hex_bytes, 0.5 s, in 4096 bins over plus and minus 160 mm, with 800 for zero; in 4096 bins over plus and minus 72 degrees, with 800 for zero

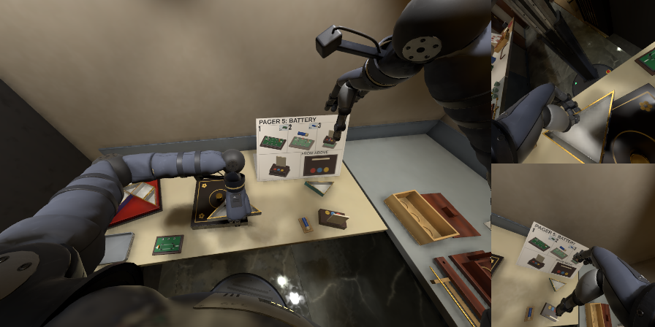R 210 231 332, 0 100 0, 19 0 98, 96, tips 15 -12 123, 21 106 124, 4 106 125, -13 107 122, -28 104 102. L -41 567 235, -1 99 16, -14 -16 98, 0, tips 14 -40 124, 23 -53 125, 6 -53 124, -10 -43 56, -22 -42 51. Base. Camera 679, 0 76 65, 100 0 0

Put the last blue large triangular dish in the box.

800800800800800800000800800800800800800800800800800800800800800800E048707EF7FC80A7BCFFF800800800800800800800800800800800800800800800800800800
